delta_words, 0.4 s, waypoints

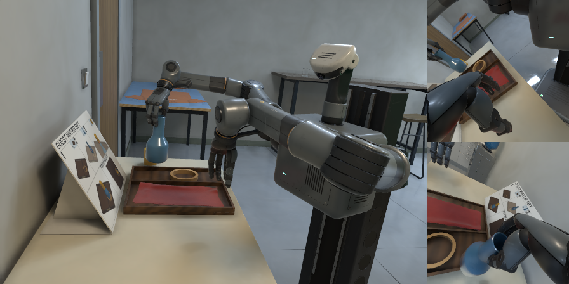R -192 318 1301, -1 100 0, -43 0 -90, 35, tips 16 17 123, 26 71 125, 6 68 124, -13 42 57. L 67 374 907, 4 98 -18, 14 -18 -97, 73, tips 17 -2 124, 28 -91 125, 6 -92 124, -17 -91 121. Base. Camera 543, 2 28 96, 100 -9 0

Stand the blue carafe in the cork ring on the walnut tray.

R right 57 up 2 near 21 ccw 17 tipright 1 close 15t506540487i498478494m500483493r500501500 L right 1 tipaway 0 close 1t500500500i500500500m500500500r500500500 B500500500
